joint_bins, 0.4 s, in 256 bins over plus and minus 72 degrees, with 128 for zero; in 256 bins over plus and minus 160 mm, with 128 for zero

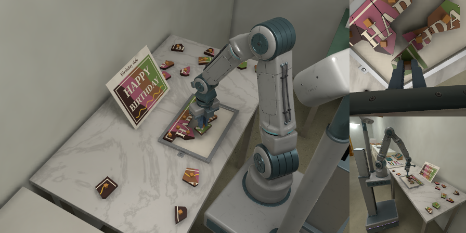R joints 32 17 19 134 -10 31 16, 396 -89 80, 0 0 -100, -37 -93 0, 12. Torso joints 541. Base. Camera -106 705 1124, 43 -53 -73, -78 -63 0

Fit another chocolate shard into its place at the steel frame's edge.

149 140 125 109 127 136 105 26 128 128 128 128
